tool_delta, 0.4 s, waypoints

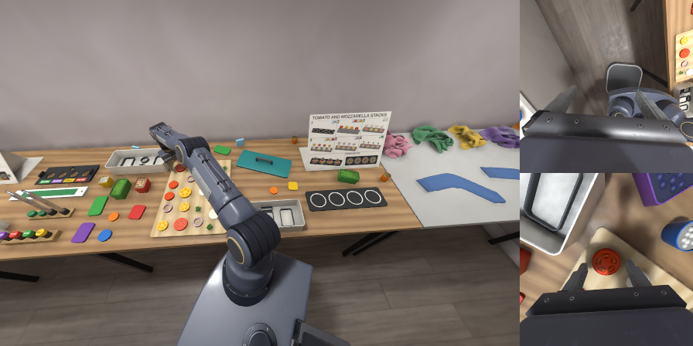R -439 716 615, 0 100 0, 74 0 68, 71. L -433 275 -207, 0 100 0, 34 0 94, 110. Base. Head -70 52. Camera 1524, 0 79 62, 100 0 0

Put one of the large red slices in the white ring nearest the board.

R500501516500500500500 L500500500500500500500 B500500500 E501500
